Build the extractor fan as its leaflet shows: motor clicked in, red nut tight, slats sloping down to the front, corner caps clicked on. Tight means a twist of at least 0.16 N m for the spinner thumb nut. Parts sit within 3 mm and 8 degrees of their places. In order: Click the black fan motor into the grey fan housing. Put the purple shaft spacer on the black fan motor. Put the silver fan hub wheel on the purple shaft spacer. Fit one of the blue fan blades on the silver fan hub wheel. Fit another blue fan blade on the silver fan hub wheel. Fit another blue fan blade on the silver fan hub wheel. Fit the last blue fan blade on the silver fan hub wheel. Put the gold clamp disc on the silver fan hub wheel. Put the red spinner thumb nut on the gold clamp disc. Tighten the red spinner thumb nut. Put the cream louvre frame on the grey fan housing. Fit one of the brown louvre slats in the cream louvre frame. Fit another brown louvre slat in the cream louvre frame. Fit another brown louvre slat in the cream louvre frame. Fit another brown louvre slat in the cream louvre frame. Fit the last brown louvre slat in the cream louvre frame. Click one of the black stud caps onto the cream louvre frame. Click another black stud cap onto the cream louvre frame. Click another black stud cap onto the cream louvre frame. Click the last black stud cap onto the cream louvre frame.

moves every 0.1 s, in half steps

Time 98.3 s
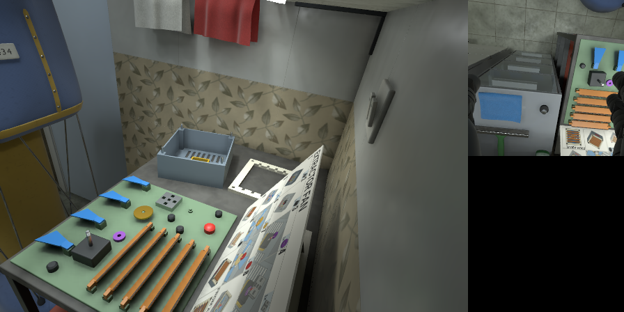C530 R394546308499600500533500594152t500408677i515590678m485590678e287433302

R498498504
B500500504
B500500513
R500496503 B500500525
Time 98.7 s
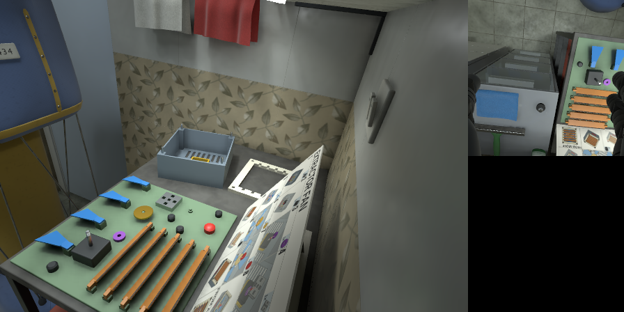C530 R399546310499600500530500595152t500408677i515590678m485590678e290434301

B500500538
B500500549
B500500558
B500500566
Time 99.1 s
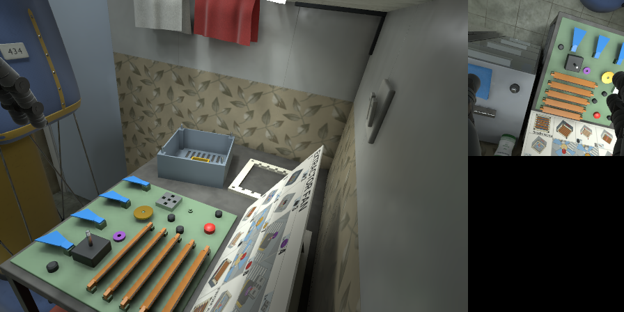C530 R419546323499600500517500599152t500408677i515590678m485590678e315433300

B500500571
B500500574
B500500574
B500500572
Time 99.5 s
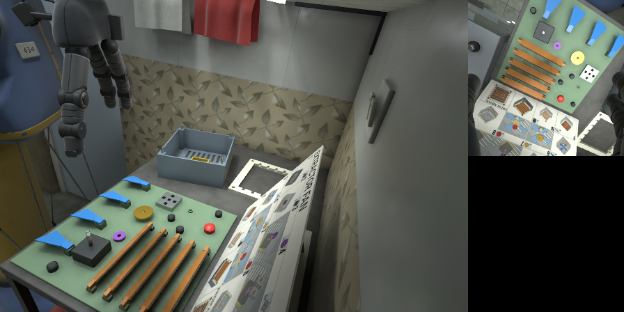C530 R452546354499600500492500600152t500408677i515590678m485590678e351433304

B500500568
B500500560
B500500552
B500500541
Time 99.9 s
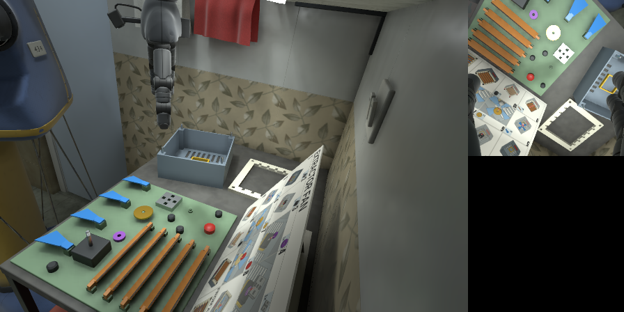C530 R468546378499600500476500597152t500408677i515590678m485590678e381433315

B500500529
B500500517
hold
hold
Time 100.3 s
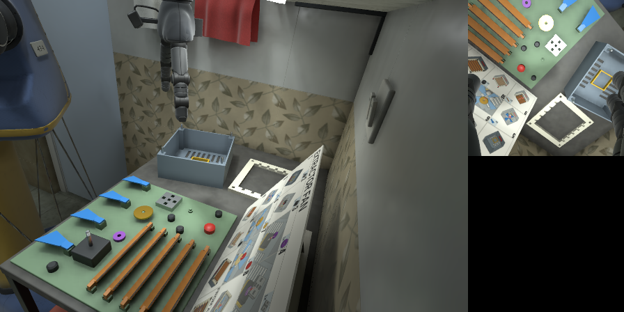C530 R473546387499600500470500596152t500408677i515590678m485590678e390433319

hold
hold
hold
R496498501500498500500t500507500i500493500m500493500
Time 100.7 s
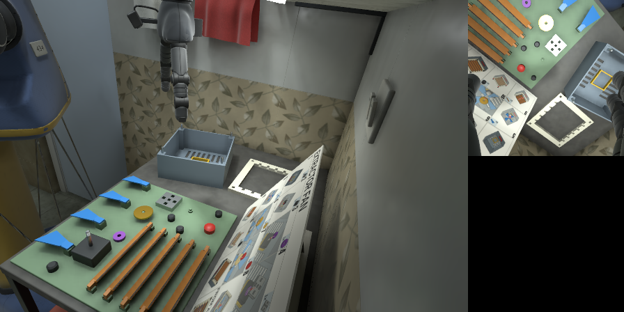C530 R473546387499600500470500595152t500408677i515590678m485590678e390433319

R494500500500496500500t500512500i500488500m500488500
R490504496500490500500t500511500i500489500m500489500
R486508491500482500500t500509499i500490499m500490499
R481514485500470500500t500507499i500489499m500489499
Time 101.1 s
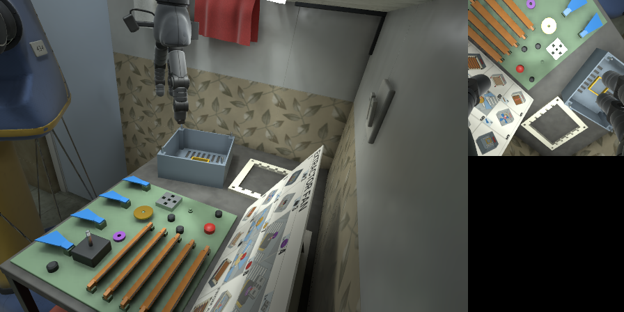C530 R471547386499600500463500593134t500421677i515577678m485577678e389434317

R476520481499462499500t500506500i500489500m500489500
R475524477499458499500t500506500i500488500m500488500
R472528477500454500500t500507500i500487500m500487500
R471530475500452500500t500508500i500488500m500488500
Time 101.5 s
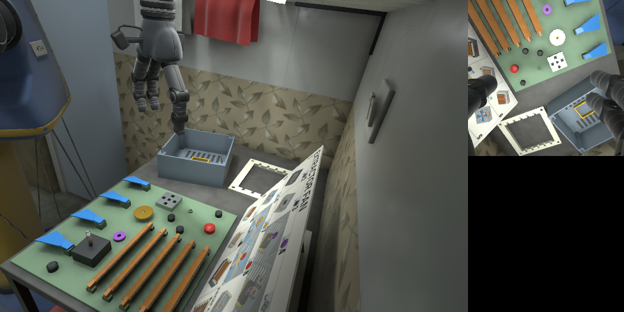C530 R466553380499600500435500576111t500429677i515563678m485563678e385439312

R470530474500452500500t500508500i500488500m500488500
R471528475499454499500t500508500i500488500m500488500
R471530475499454499500t500509500i500489500m500489500
R471530475499452501500t500510500i500495500m500495500
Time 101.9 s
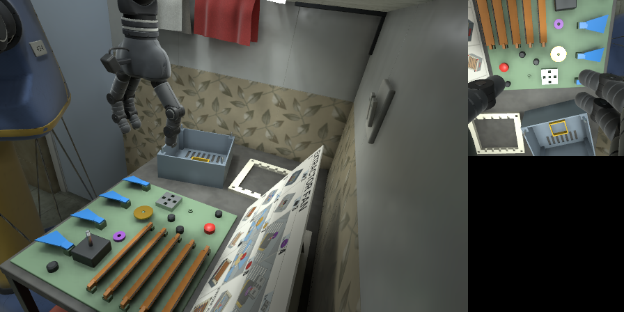C530 R460562373500600500410500543085t500440677i515547678m485547678e379444306

R471532475499452501500t500510500i500496500m500496500
R471532475499454499500t500510500
R471532475499454499500t500499500i500499500m500499500
R471532475499452499500t500506499i500493499m500493499
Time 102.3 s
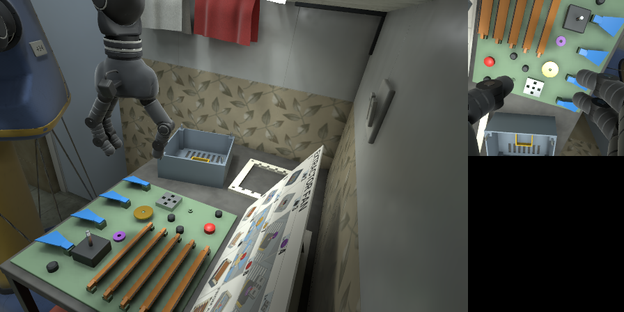C530 R455569368500600500401500512074t500449677i515545678m485545678e374450301

R471534475500452500500t500503500i500499500m500499500
R471536475499452501500t500505500e478516485
R471536475497452500500t500504500i500499500m500499500
R471536475499452499500t500502500i500502500m500502500
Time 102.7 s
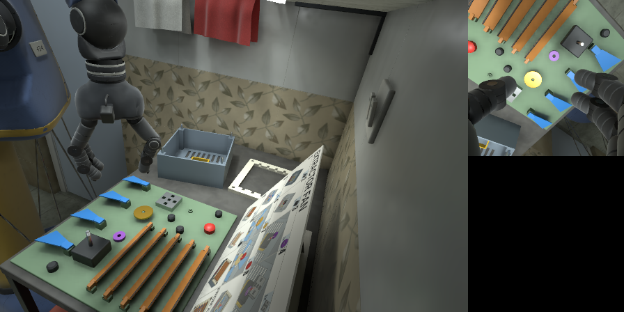C530 R448578361500600500405500470067t500453676i515543678m485543678e369454297

R471536475500454500500
R471538475500454500500
R471538475499452499500
R471538475499452499500
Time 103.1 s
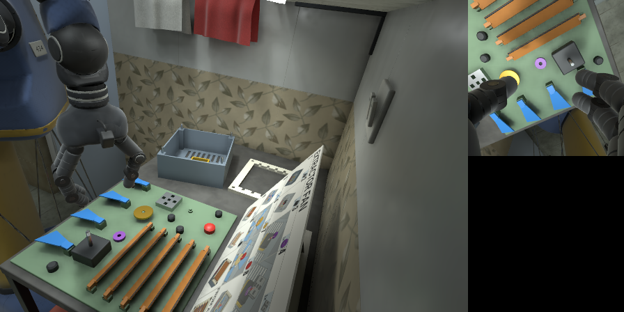C530 R442588355500600500422500437068t500454676i515544678m485544678e363457294

R471538475499452499500
R471540475499454499500
R472540477497454500500
R475536477499458501500
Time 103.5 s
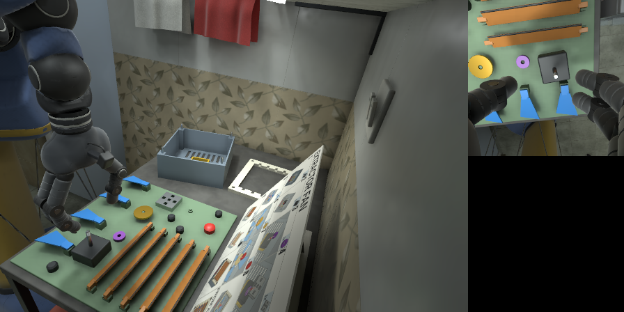C530 R436597349500600500449500414068t500454676i515545678m485545678e360458293

R478530480500464500500
R482522487499472499500
R486514491499482499500
R492506497500490500500
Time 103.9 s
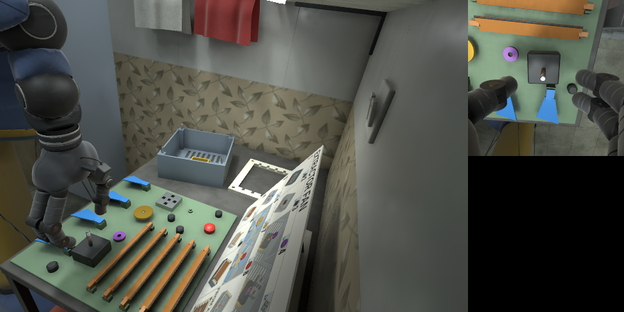C530 R433602346500600500466500406068t500454676i515545678m485545678e357459293

R497500500
R497500500
hold
hold
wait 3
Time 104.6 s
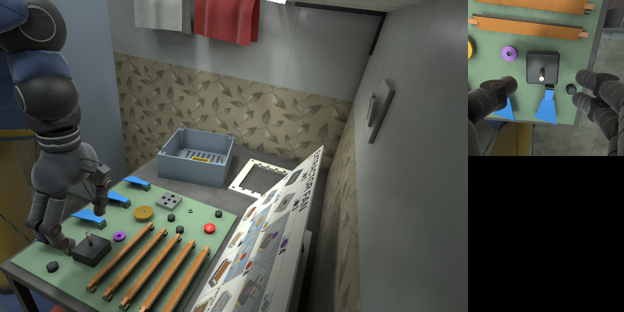C530 R433603346500600500467500406068t500454676i515545678m485545678e357459293

R498494504
hold
hold
R497496503500498500500
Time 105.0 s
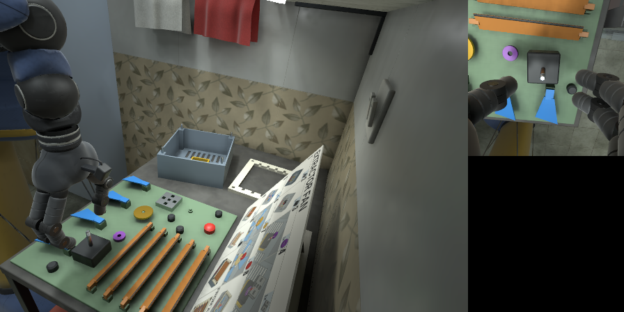C530 R433602346500600500467500406068t500454676i515545678m485545678e357459293

hold
hold
R500504503
R501514504
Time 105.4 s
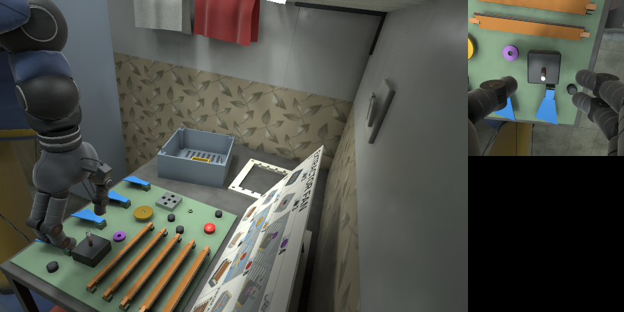C530 R433603347500600500468500405068t500454676i515545678m485545678e358459293

R503530506
R503542506500498500500
R501546504
R500544506
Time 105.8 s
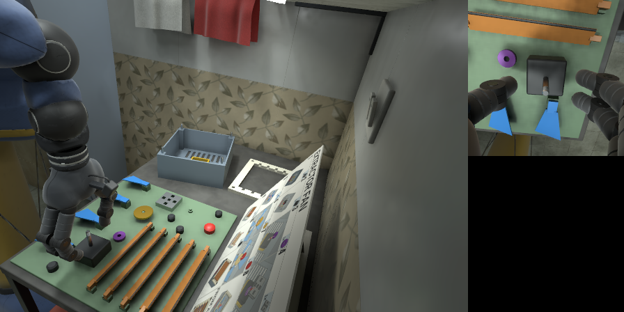C530 R434613347499600500469500405068t500454676i515545678m485545678e364466290

R498538504
R497534503
R499522501
R499512501
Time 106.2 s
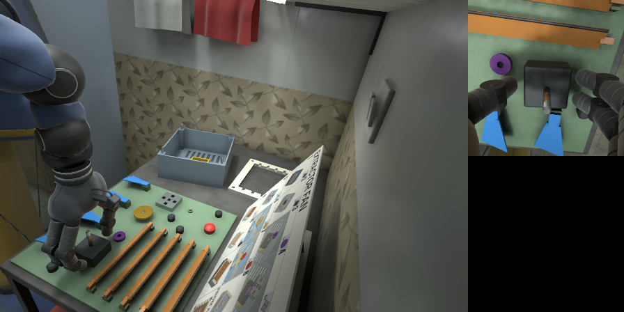C530 R434620347500600500469500405068t500454676i515545678m485545678e368471288

R499504501499500499500
hold
hold
Rt500503500i500497500m500497500
Rt500505500i500495500m500495500
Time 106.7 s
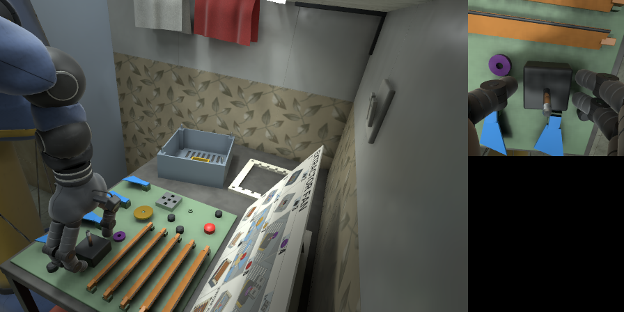C530 R434621347500600500469500405066t500455676i515544678m485544678e369472288

hold
Rt500505500i500495500m500495500
Rt500505500i500495500m500495500
Rt500505500i500495500m500495500
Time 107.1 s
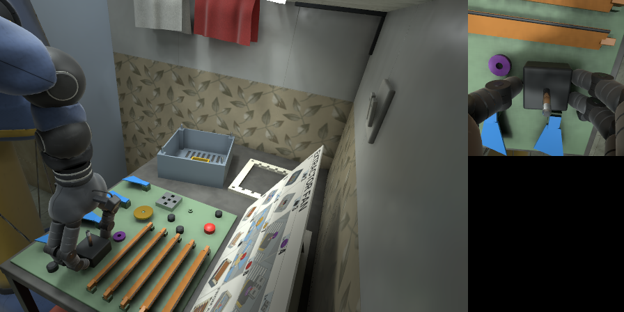C530 R434621347500600500469500405055t500461677i515538678m485538678e369472288

R497496503t500505500i500500501m500500501
R497496503t500501500i500499500m500499500
Rt500510497i500491498m500491498
Rt500522493i500481495m500481495
Rt500531489i500474493m500474493
Ri500476493
Rt500531489i500475493m500475493
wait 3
R499492501
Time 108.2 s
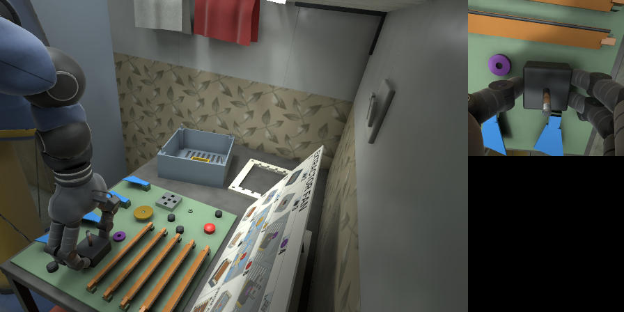C530 R434621347500600499469499405050t500464676i515536678m485536678e369472288

R497484503
R498476504
R502468514
R509460527500498500500
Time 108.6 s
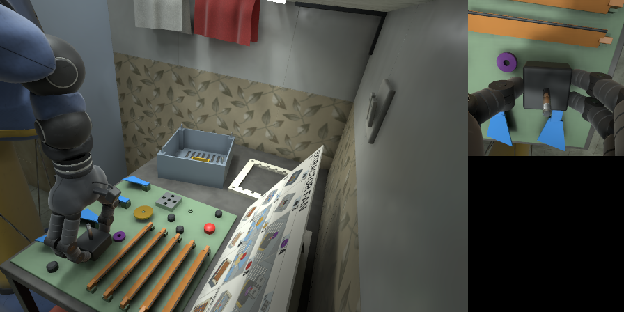C530 R435616349500600500469500405050t500464676i515536678m485536678e367470289

R517456544
R524458560500498500500
R534464576500496500500
R536470582
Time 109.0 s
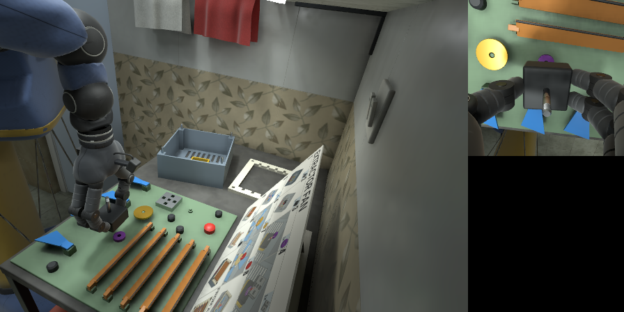C530 R441608363500600499471500404050t500464676i515536678m485536678e376476288

R528478567500496500500
R517484547
R512488536
R510486534
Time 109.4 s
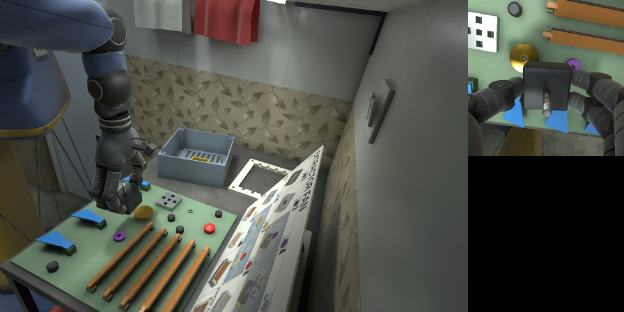C530 R445605372500600499473500404050t500464676i515536678m485536678e388490286

R515486536500498500500e538568497
R515488533e537568498
R511492526e527524505
R506490524e521484510
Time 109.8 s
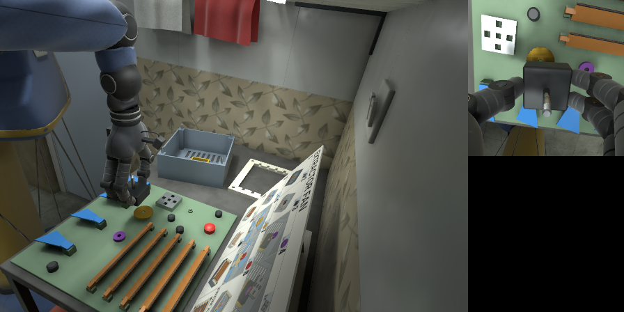C530 R448604379500600500473500404050t500464676i515536678m485536678e396500287

R506488524500498500500e518468513
R508488523e514464514
R509490521e514462517
R509490521e511468514
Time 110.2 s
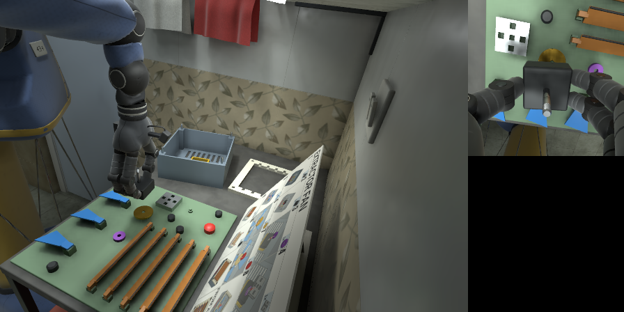C530 R450603384500600499474499403050t500464676i515536678m485536678e402487293

R507488521501498499500e510472513
R505488520e510480513
R508488523
R515486539
